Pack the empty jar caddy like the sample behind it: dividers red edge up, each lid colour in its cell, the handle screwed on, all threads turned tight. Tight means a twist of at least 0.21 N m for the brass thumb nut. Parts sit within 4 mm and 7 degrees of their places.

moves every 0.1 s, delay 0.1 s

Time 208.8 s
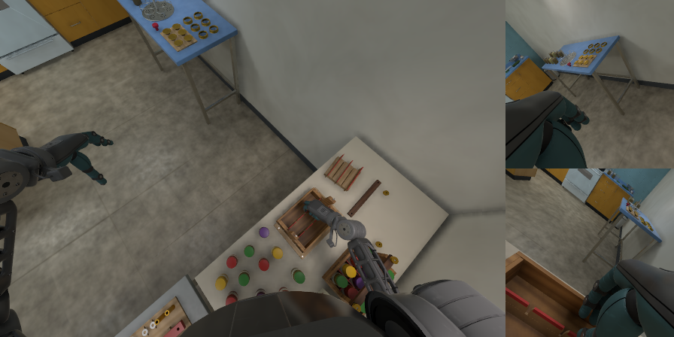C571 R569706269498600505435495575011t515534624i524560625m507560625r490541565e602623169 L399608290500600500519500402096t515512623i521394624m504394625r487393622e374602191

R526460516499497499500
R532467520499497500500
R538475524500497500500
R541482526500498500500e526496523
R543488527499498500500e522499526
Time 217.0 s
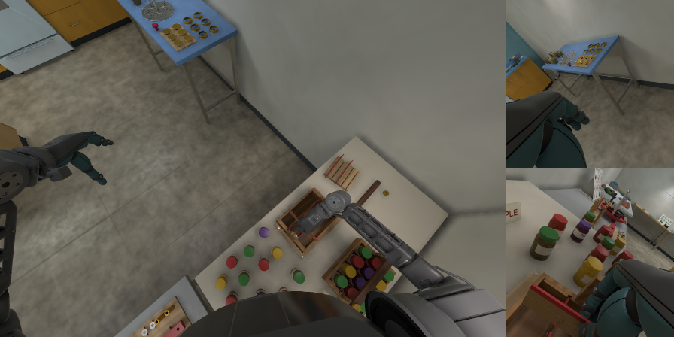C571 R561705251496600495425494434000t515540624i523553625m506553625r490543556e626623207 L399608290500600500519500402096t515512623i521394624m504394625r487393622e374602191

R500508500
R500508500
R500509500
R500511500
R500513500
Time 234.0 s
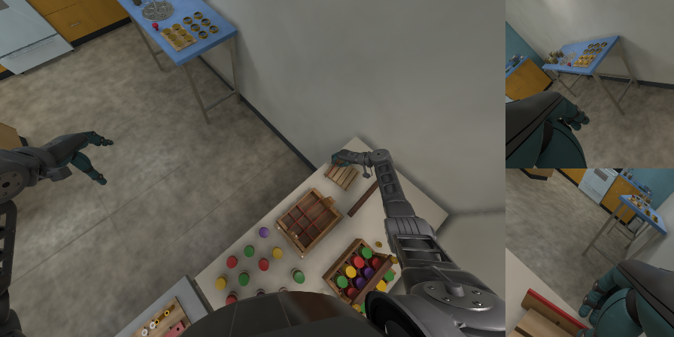C571 R616717334500600500423500563013t515533624i524561625m507561626r490540566e612629245 L399608290500600500519500402096t515512623i521394624m504394625r487393622e374602191

R500503500
hold
R500500500
Rt500505500i500495500m500494500
hold
Rt500505500i500494500m500494500
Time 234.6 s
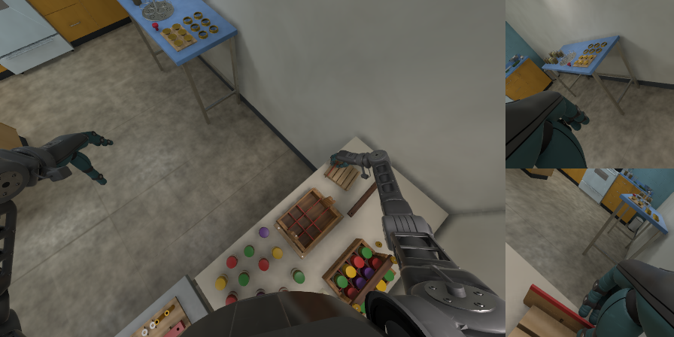C571 R616719334500600500423500563011t515534624i524560626m507560626r490540566e611629247 L399608290500600500519500402096t515512623i521394624m504394625r487393622e374602191

Rt500505500i500494500m500494500
R500498500t500505500i500494500
R501490500t500502499i499499499m500498499
R501479500500501500500t501508497i498498498m499497497r500500499
R501465499500505500500t501513495i498496497m499495496r500500497
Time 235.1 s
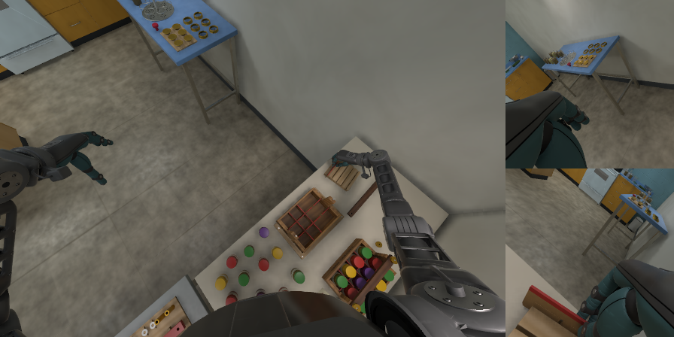C571 R616717334500600500423500563000t515538625i524553626m507553627r490540566e611629246 L399608290500600500519500402096t515512623i521394624m504394625r487393622e374602191

R500454499500509500500t502514495i499494498m499494497
R498448499500513500500r500500497
R495446501500516501500t501512496r500500497
R490448502500518501500
R485452502500518500500r500500497
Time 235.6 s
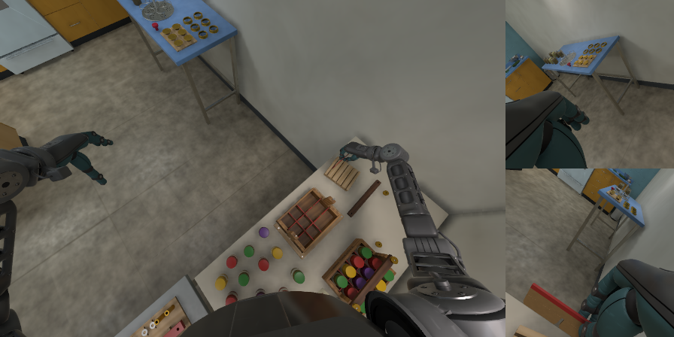C571 R615693334500600500436500577000t515540624i524553625m506553625r490540562e622626231 L399608290500600500519500402096t515512623i521394624m504394625r487393622e374602191

R477457503500518500500
R468461505500517501500r500501497
R458471507500516501500
R451483508499516501500e480517507
R447494508499516501500r500501499e471522511
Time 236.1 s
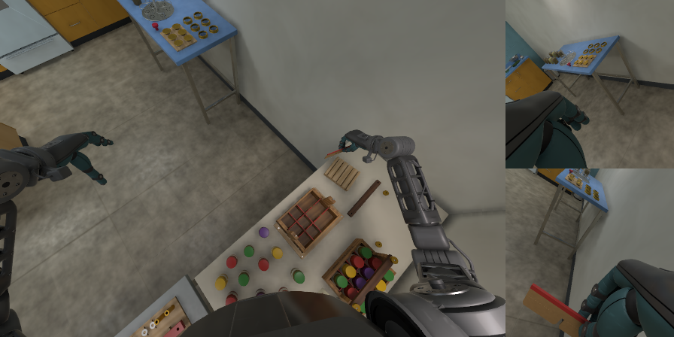C571 R598671336501600500465500594000t515540624i524553625m506553626r490541557e621628226 L399608290500600500519500402096t515512623i521394624m504394625r487393622e374602191

R446500508500515501500
R452507508500515500500
R460513507500514500500r500501499
R474516504500511500500
R487517501500507500500
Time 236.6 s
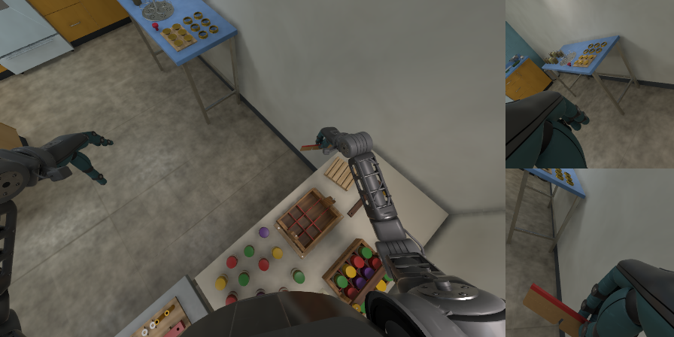C571 R573673340500600500492500600000t515540624i524553625m506553626r490542556e604638231 L399608290500600500519500402096t515512623i521394624m504394625r487393622e374602191

R497511500500504500500
R500504501
hold
R500500500
hold
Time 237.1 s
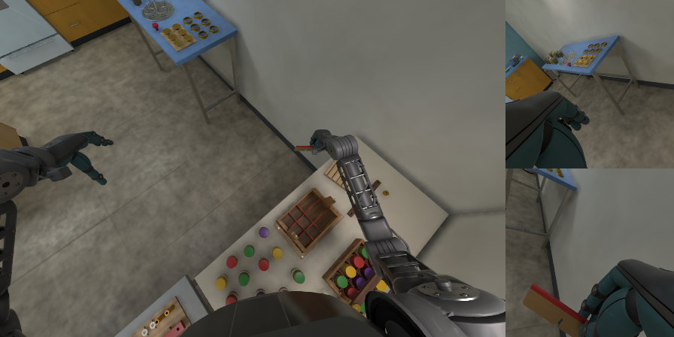C571 R571677340500600500497500600000t515540624i524553625m506553626r490543556e602639230 L399608290500600500519500402096t515512623i521394624m504394625r487393622e374602191

hold
B499502497
B496508487
B491516472
B486524458
B481530446
